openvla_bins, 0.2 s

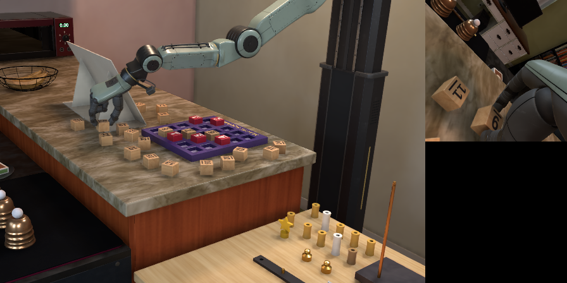R -362 -68 1735, -25 78 57, -90 3 -43, 18, tips 20 29 149, 21 80 150, 8 53 79, -13 49 70. Base. Camera 585, 4 -94 -33

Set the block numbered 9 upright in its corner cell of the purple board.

128 127 128 128 128 128 8 128 128 128 128 128 128 128 128 128 128 129 128 128 128 128
